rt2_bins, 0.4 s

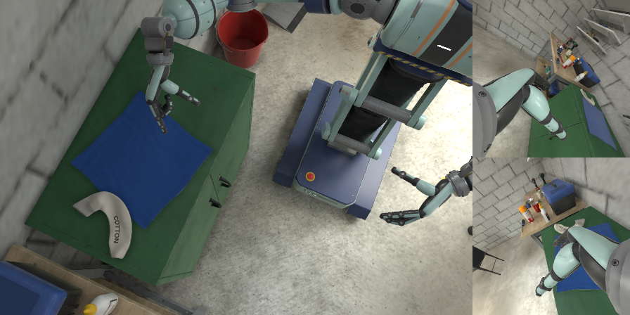R 509 -545 1138, 26 77 -58, 87 -44 -21, 68, tips 15 -10 124, 15 103 125, 6 43 74, -10 40 66. L 480 27 1123, 7 -93 -36, -97 -14 19, 96, tips 15 12 123, 21 -106 124, 4 -106 125, -13 -107 122. Camera 784 -255 2058, -24 -11 -96, -40 91 -1

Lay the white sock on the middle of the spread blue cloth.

0 155 118 128 102 132 153 76 128 128 128 128 128 128 128 128 128 128 128 128 128 128 128 128 128 128 0 128 128 128 128 128 128 128 128 128 128 128 128
